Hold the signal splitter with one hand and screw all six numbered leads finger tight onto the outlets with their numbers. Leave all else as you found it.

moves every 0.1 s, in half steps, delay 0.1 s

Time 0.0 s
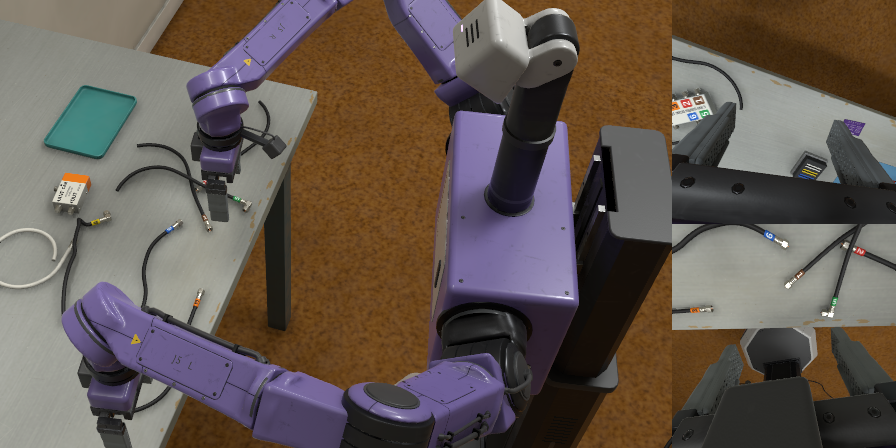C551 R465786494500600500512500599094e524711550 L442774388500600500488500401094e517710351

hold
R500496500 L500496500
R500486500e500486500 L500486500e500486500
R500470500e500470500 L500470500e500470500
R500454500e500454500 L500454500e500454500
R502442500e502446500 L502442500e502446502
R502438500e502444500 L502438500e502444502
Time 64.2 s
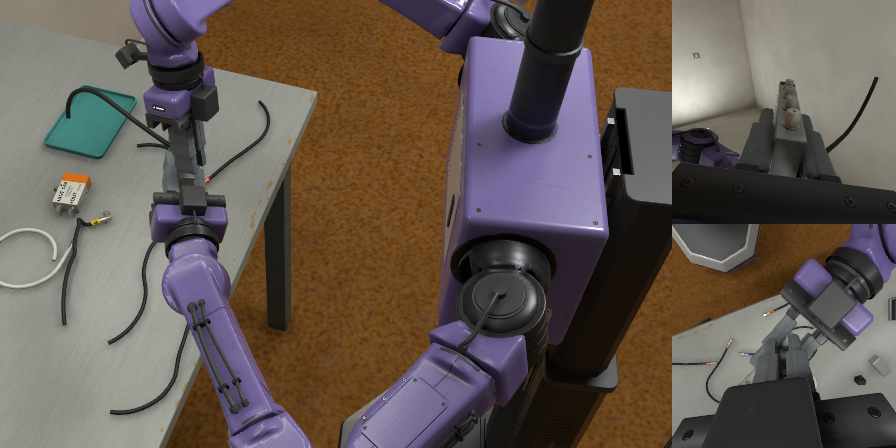C551 R459730458505597476449481416010e507692537 L453738469481500598405474481024e504732341

R494496494470622491500
R494496496470620491500
R492496498468620493500e547456532
R494496500468620493500e549446516
R494496502468622493500
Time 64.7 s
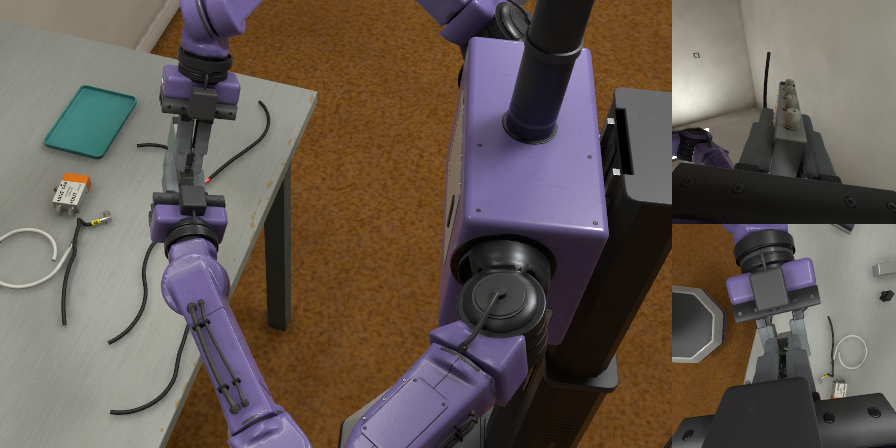C551 R458730457479589461403475496010e516685548 L453738469481500598405474482024e504732341

R494496502468622491500e551422474
R494498502468622491500
R494498504468622491500e551414428
R494498506468620493500
R496498506476592495500
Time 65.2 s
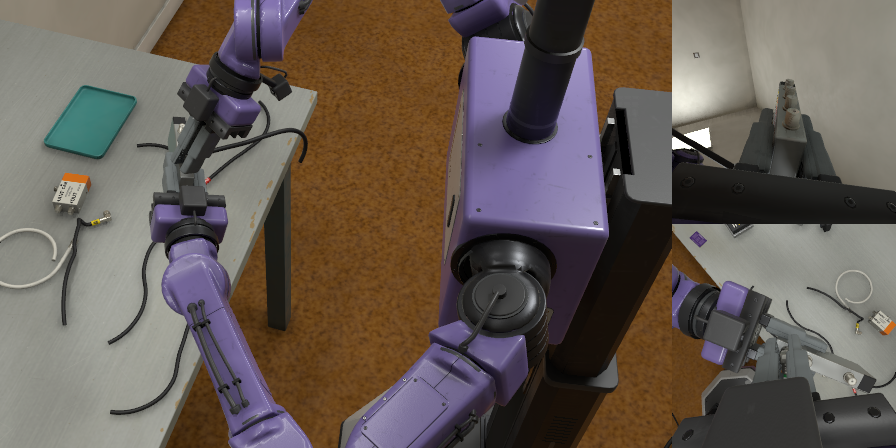C551 R456729457451583474440490579010e527668542 L453738469481500598405474481024e504732341

R498498504486552499500
hold
hold
R498500502
R498500500500500500500
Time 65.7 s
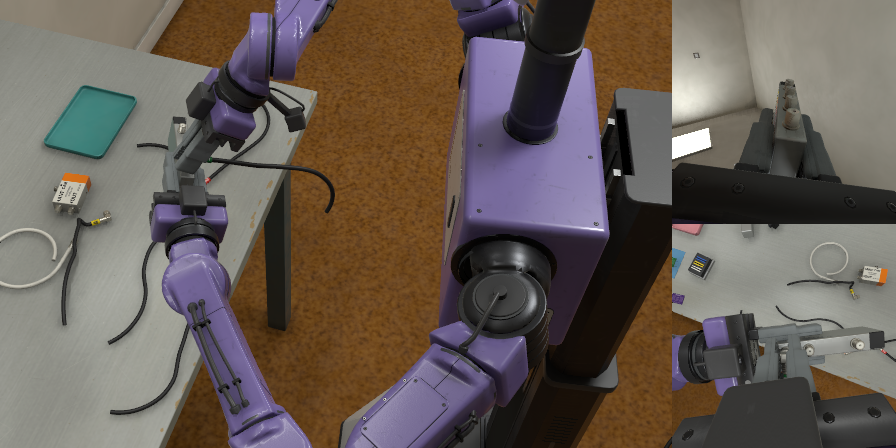C551 R456729458445582486477500597010e533660532 L453738469481500598405474481024e504732341

hold
R500500498504484502510e489514517
R500500496514446503507
R502500494524408505500e454564580
R504500496530386507500
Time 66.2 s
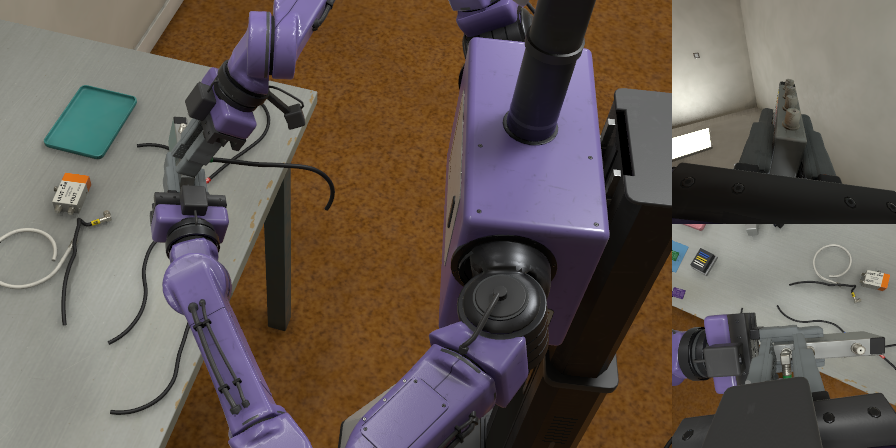C551 R456729458446582483467498594017e532662535 L454738469481500598405474481024e504732341

R504502498530380509500e443590575
R506502498530378509500
R506502496530378509500
R508502496530378509500e448574506
R508502498530378507500e447564488
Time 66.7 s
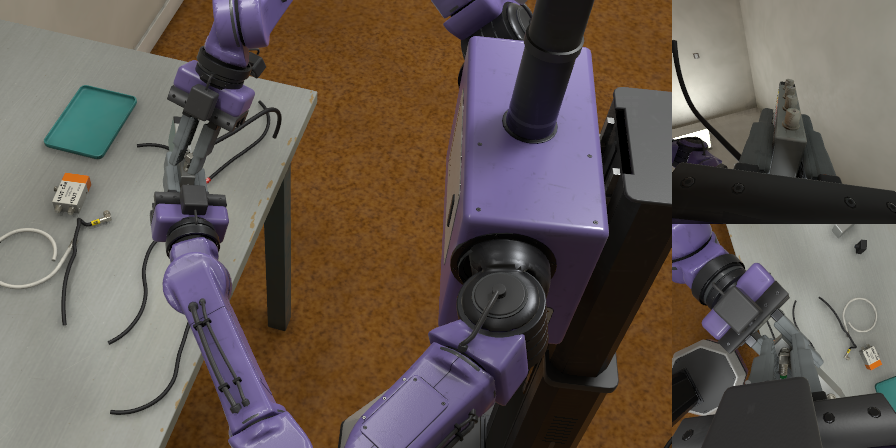C551 R457729457467586462408478531017e520680549 L454738469481500598405474481024e504732341

R508502502530378507500e449552470
R508502502530376507500e454536454
R508504502530376509500e457528442
R508502502530378509500e461520434
R506502506530378509500e467514429
